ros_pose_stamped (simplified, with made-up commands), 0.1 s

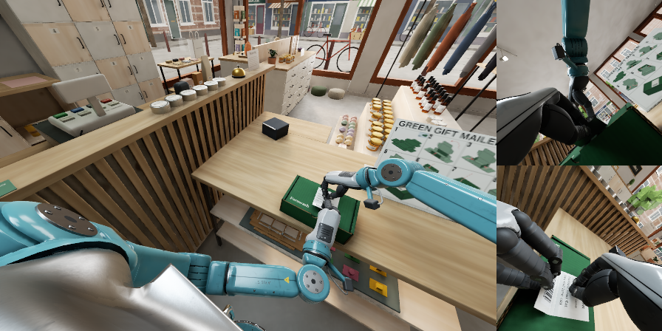R 581 7 906, 1 2 -100, 35 94 2, 0, tips 15 47 122, 22 49 124, 7 48 124. L 515 -1 918, 86 13 -50, -49 -8 -87, 0, tips 17 -37 125, 21 -51 124, 5 -52 125. Base. Head 33 42. Camera 137 46 1369, 62 41 -67, 55 -84 0
right_pose: {position: {x: 0.5815, y: 0.0066, z: 0.9060}, orientation: {x: 0.179, y: 0.984, z: 0.010, w: 0.003}}
right_gripper: {position: 0.0000}
right_thumb: {thumb_x: 0.0151, thumb_y: 0.0474, thumb_z: 0.1219}
right_index: {index_x: 0.0223, index_y: 0.0486, index_z: 0.1245}
right_middle: {middle_x: 0.0074, middle_y: 0.0482, middle_z: 0.1239}
left_pose: {position: {x: 0.5151, y: -0.0014, z: 0.9183}, orientation: {x: -0.657, y: 0.564, z: -0.327, w: 0.379}}
left_gripper: {position: 0.0000}
left_thumb: {thumb_x: 0.0171, thumb_y: -0.0368, thumb_z: 0.1246}
left_index: {index_x: 0.0205, index_y: -0.0506, index_z: 0.1244}
left_middle: {middle_x: 0.0046, middle_y: -0.0520, middle_z: 0.1253}
base: {forward: 0.0000, left: 0.0000, turn_left: 0.000}
head: {pan: 0.579, tilt: 0.736}

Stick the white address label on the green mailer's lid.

right_pose: {position: {x: 0.5794, y: 0.0039, z: 0.8930}, orientation: {x: 0.178, y: 0.984, z: 0.003, w: -0.001}}
right_gripper: {position: 0.0001}
right_thumb: {thumb_x: 0.0189, thumb_y: 0.0750, thumb_z: 0.1063}
right_index: {index_x: 0.0185, index_y: 0.0295, index_z: 0.1141}
right_middle: {middle_x: 0.0054, middle_y: 0.0391, middle_z: 0.1191}
left_pose: {position: {x: 0.5129, y: -0.0016, z: 0.9254}, orientation: {x: -0.657, y: 0.564, z: -0.327, w: 0.379}}
left_gripper: {position: 0.0024}
left_thumb: {thumb_x: 0.0161, thumb_y: -0.0358, thumb_z: 0.1246}
left_index: {index_x: 0.0205, index_y: -0.0536, index_z: 0.1254}
left_middle: {middle_x: 0.0046, middle_y: -0.0550, middle_z: 0.1253}
base: {forward: 0.0002, left: 0.0000, turn_left: 0.000}
head: {pan: 0.578, tilt: 0.735}
